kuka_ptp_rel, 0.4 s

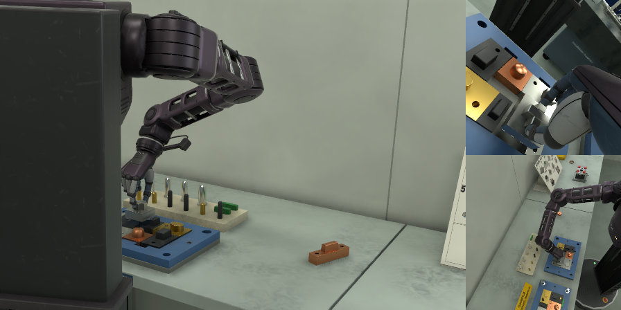R joints 75 21 -110 82 118 -70 -107, 382 -24 903, 0 -1 -100, -92 39 0, 15, tips 12 20 104, 12 58 105, 5 37 53, -8 36 47, -18 36 42. Torso joints 778. Base. Camera -949 -392 1371, 96 11 -25, 13 -99 3

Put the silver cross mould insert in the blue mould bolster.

PTP_REL {A1 -1.26, A2 -0.45, A3 -0.04, A4 -1.55, A5 -0.52, A6 0.21, A7 -0.99}
GRIP(0.1)
